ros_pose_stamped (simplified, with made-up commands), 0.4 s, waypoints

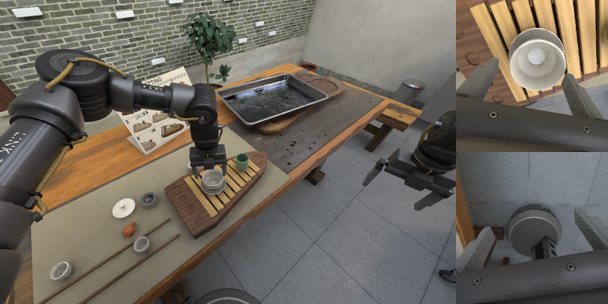R 400 -431 231, 0 0 -100, -59 -81 0, 110. L 524 75 134, 0 0 -100, 15 -99 0, 87. Base. Head 2 46. Camera 131 1 660, 69 2 -72, 3 -100 0
right_pose: {position: {x: 0.4004, y: -0.4315, z: 0.2307}, orientation: {x: -0.951, y: 0.308, z: 0.002, w: 0.000}}
right_gripper: {position: 0.1095}
left_pose: {position: {x: 0.5243, y: 0.0753, z: 0.1343}, orientation: {x: 0.997, y: 0.078, z: 0.001, w: 0.001}}
left_gripper: {position: 0.0872}
base: {forward: 0.0000, left: 0.0000, turn_left: 0.000}
head: {pan: 0.026, tilt: 0.808}

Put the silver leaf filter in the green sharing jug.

right_pose: {position: {x: 0.4003, y: -0.4307, z: 0.2311}, orientation: {x: -0.951, y: 0.308, z: 0.002, w: 0.000}}
left_pose: {position: {x: 0.4940, y: 0.2275, z: 0.1273}, orientation: {x: 0.997, y: 0.078, z: 0.001, w: 0.001}}
left_gripper: {position: 0.0740}
head: {pan: 0.025, tilt: 0.808}
